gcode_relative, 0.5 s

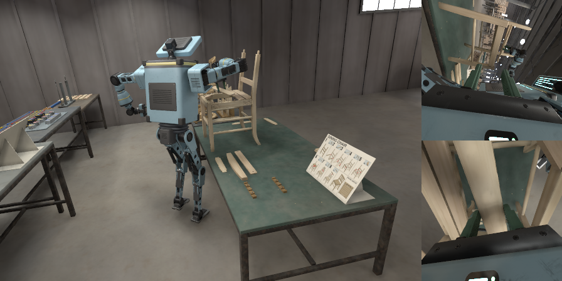R 445 -188 1086, 12 -9 -99, -75 64 -15, 51. L 169 392 945, 49 -87 0, 0 0 100, 44. Base. Camera -1651 -1197 1517, 81 45 -36, 46 -89 -8

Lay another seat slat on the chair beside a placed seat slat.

T1 G91 G1 X0.0 Y0.0 Z0.0 A0.0 B0.0 C0.0 S41.6
M100 (base) 95.6 43.4 -10.2
